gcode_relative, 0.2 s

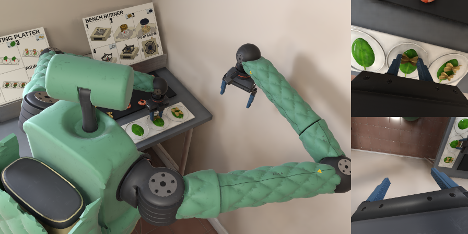R 680 -177 414, 0 0 -100, 0 100 0, 110. L 696 209 30, 0 0 -100, 94 -34 0, 41. Base. Camera -382 -510 1365, 61 34 -71, 57 -81 10

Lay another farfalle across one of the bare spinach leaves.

T2 G91 G1 X-0.2 Y0.3 Z-1.4 A0.0 B0.0 C0.0 S36.3
